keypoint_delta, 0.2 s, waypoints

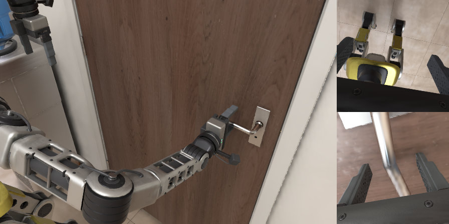R 197 553 661, 62 0 79, 0 100 0, 66. L -382 376 744, 0 100 0, 80 0 -60, 110. Camera 1578, 0 62 78, 100 0 0

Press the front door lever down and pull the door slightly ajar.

R501503500500540500500460500 L500500500
